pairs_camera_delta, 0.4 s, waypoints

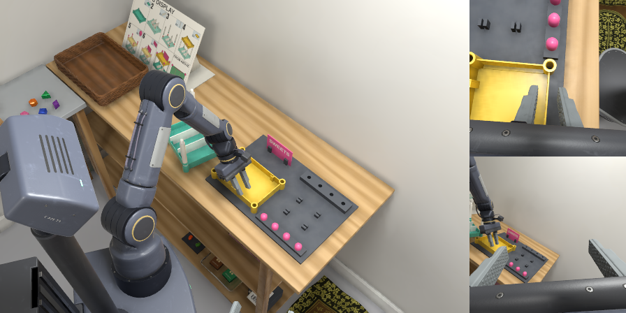R 54 306 877, 37 -69 62, 85 -2 -53, 110. L 29 105 1488, 35 81 47, -72 56 -42, 26. Base. Camera 1327, 0 -61 -79

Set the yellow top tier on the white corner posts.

R: position x=+0 y=+0 z=+0 | L: position x=-7 y=+28 z=+47 rotation rx=-0.5 ry=-0.4 rz=+0.3 | base forward=+0 left=+0 turn_left=+0.0
